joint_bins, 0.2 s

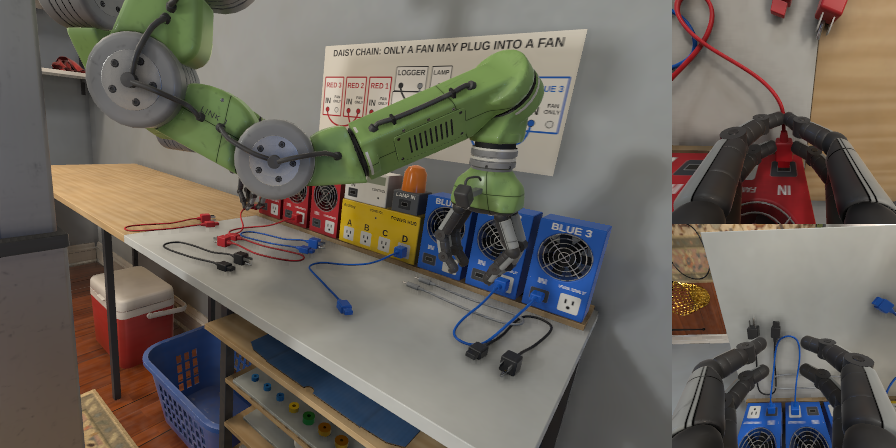R joints 44 -25 78 65 121 152 -15, 371 -455 153, 9 0 -100, 0 100 0, 37, tips 18 -26 146, 18 27 146, -18 26 147, -18 -26 146. L joints 19 27 23 50 136 124 27, 587 375 52, 0 0 -100, 0 100 0, 0, tips 18 5 148, 18 -7 148, -18 -15 146, -18 16 145. Torso joints 746. Base. Camera -190 -640 344, 75 62 -26, 65 -75 9

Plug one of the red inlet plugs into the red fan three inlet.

128 128 128 128 128 128 128 75 128 128 128 128 128 128 128 128 128 128 128 128 127 132 125 125 130 125 130 0 128 128 128 128 128 128 128 128 128 128 128 128 128 128 128 128
